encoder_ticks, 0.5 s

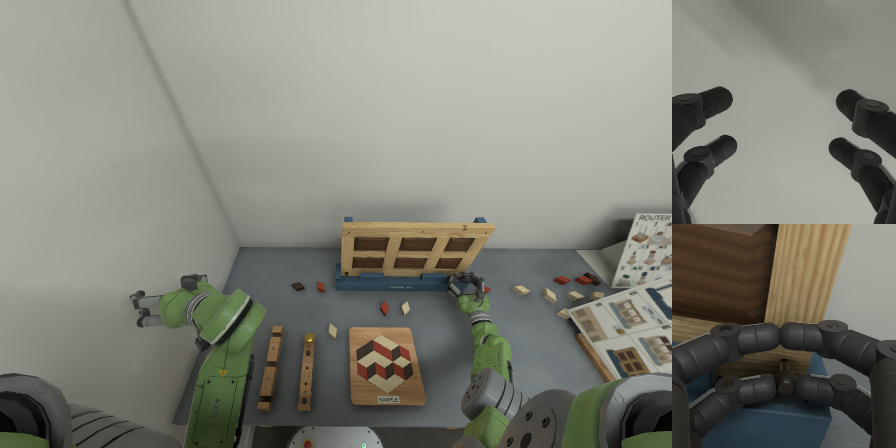R joints 45 -8 56 6 137 -62 -41, 579 -457 101, 100 -3 -2, -3 -98 21, 0, tips 18 -8 130, 18 5 130, -18 14 130, -18 -13 130. L joints -13 -52 60 122 -24 -119 -31, 358 364 370, 39 83 -40, -70 55 45, 66, tips 19 41 146, 18 -41 147, -18 -41 146, -18 41 146. Torso joints 841. Base. Head 0 45. Camera 113 -1 830, 71 0 -71, 0 -100 0
2565,1957,2686,2118,3611,1339,1583,0,18,-8,130,18,5,130,-18,14,130,-18,-13,130,1901,1461,2727,3439,1775,696,1697,66,19,41,146,18,-41,147,-18,-41,146,-18,41,146,841,0,0,2048,2047,2560

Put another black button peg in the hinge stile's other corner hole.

2558,1974,2667,2118,3616,1343,1577,0,18,-7,129,18,2,129,-18,11,129,-18,-11,129,1901,1461,2727,3439,1775,696,1697,66,19,41,146,18,-41,147,-18,-41,146,-18,41,146,841,0,0,2048,2048,2560
